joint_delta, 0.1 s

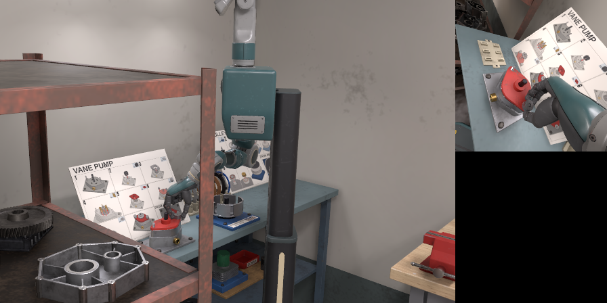R joints -7 33 -62 134 -26 -86 64, 260 -29 93, 1 -1 -100, 100 3 1, 20, tips 14 27 125, 25 64 126, 5 61 125, -10 43 56, -22 41 51. Torso joints 898. Base. Camera 49 1605 706, 3 -97 -23, -100 -3 3

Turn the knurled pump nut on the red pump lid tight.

R583617467518667674345508t501495500i500508499m500507500r500499502l500499501 B500500500
